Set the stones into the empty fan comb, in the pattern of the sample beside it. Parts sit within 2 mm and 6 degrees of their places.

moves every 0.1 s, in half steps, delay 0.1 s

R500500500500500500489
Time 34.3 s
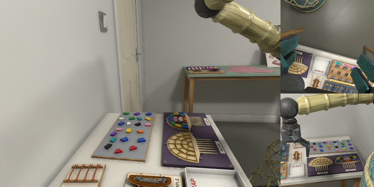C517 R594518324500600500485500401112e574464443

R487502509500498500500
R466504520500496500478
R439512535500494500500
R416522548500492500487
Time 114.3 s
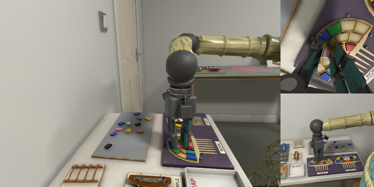C517 R529574366500600500599500511024e563505482

R498478501
R480478513500504500500
R455484527500510500500
R428492544500514500500
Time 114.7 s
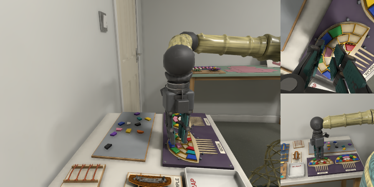C517 R526570368500600500600500509024e563503483

R410496556500518500500
R402500562500520500500e503512519
R400506564500522500500e501520513
R400514564499522502500
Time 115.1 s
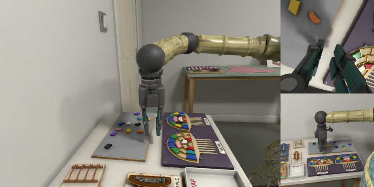C517 R507569380501600500600499496024e563504486

R403520560499520502500
R425520548501516502500
R453516529501510502500
R478506513
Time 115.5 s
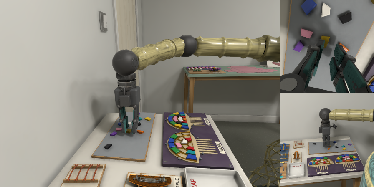C517 R488573391501600500598499482024e563507486

R493502504
hold
R501500498500500500500
hold
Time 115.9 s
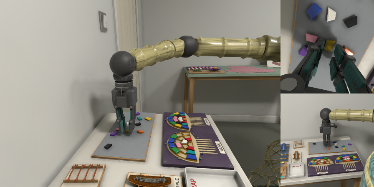C517 R486574393500600500598500481024e563508486

R500500500
R500508500
R500514500500502500500
R500514500
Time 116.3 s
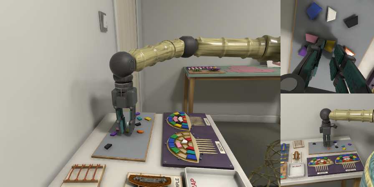C517 R486575392500600500598500481024e563508485

R500510500
hold
R502502501500500500490
hold
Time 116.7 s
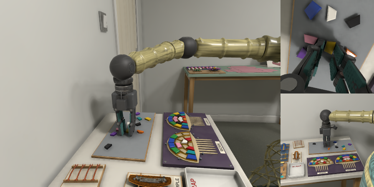C517 R486577392500600500598500480024e563509485

R500500500
hold
R501498498
R501486498
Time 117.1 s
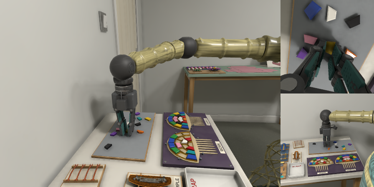C517 R486577392500600500598500480017e563509485

R502474499500496500500
R518474497500478500500
R535484495500456500500
R555486490500432500500
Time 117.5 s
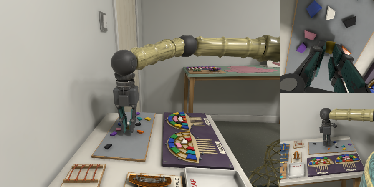C517 R489573392500600500600500491017e563507486

R572486487500412500500e508496533
R578488486501402498500e508504533
R578492486501400498500
R578496486501400498500
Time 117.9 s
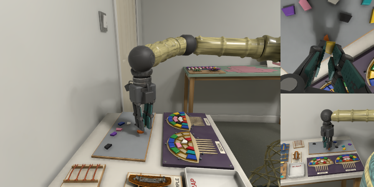C517 R504570390499600500584501554017e565506493

R579498484501400498500
R579500484501400498500e505510520
R578502486501400498500
R578506486501400498500
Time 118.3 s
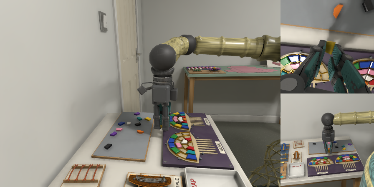C517 R521570387499600500524500597017e566506498

R575508485501404498500
R559510487501424498500
R539508494501452498500e499514502
R519504497501476498500e499514502
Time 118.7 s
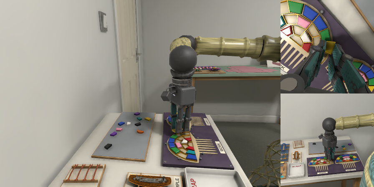C517 R535571384499600500463500593017e567507501

Re500502500
hold
R500500500
hold
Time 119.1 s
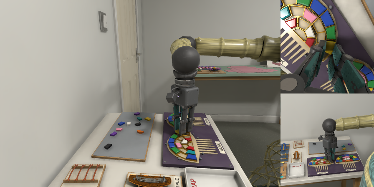C517 R537572384500600500457500590017e567508501

R500506500
R498512499
R498514499
R500510500
R502506501
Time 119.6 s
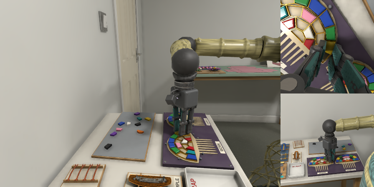C517 R536574384500600500457500590017e567509501

R500502500500500500510
R500500500500500500504
R500498500
R500488500
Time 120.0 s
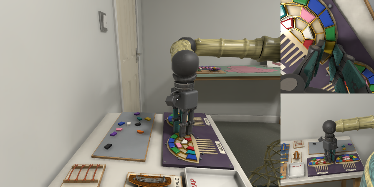C517 R536575384500600500457500590022e567509501

R496476501
R473476507500508500500
R446484514500520500500
R411492523500532500500e498502493
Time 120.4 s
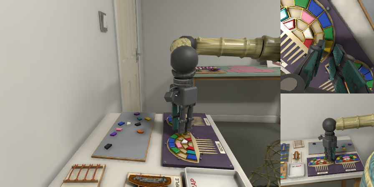C517 R532571385500600500461500592021e567507501

R386494529500540500500e495506486
R373500534500542500500e495508482
R373504534499544502500e491510473
R375512534499544502500
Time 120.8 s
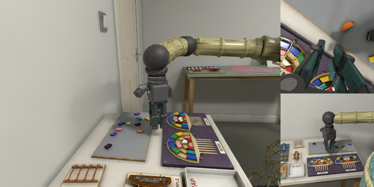C517 R511570391501600500485500599021e566508498

R377516533501542502500
R406518524501532502500
R438514516501522502500
R469508508501512504500
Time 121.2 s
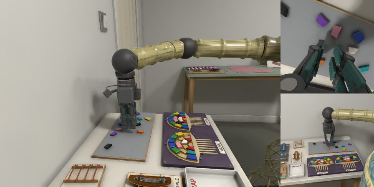C517 R487573397502600500514500599021e564510490

hold
hold
hold
hold
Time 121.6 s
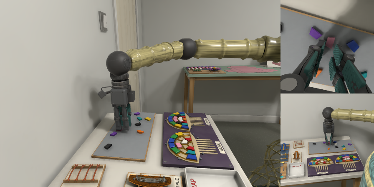C517 R482574398500600500520500598021e563511488

hold
R500508500
R500514500
R500516500
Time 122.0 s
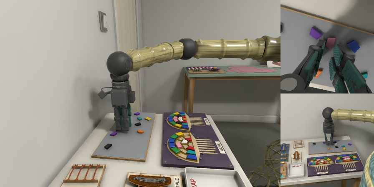C517 R482575398500600500520500598021e563511488

R502510501
hold
R500502500500500500490
hold
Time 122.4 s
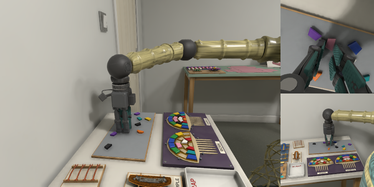C517 R483577398500600500520500598021e563512488

R501500498
hold
R502498501
R500486500
R504474499500496500500
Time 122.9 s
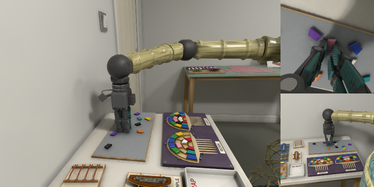C517 R483577398500600500520500598015e563512488

R524472488500480500500
R550478476500460500500
R580482464501436498500e508494525
R604486454501418498500e506500524
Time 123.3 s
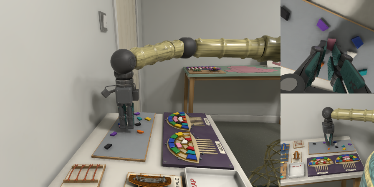C517 R488572396499600500504500600015e564509490

R616490449501408498500
R620494448499406498500
R618504447499406498500
R611508450501410498500
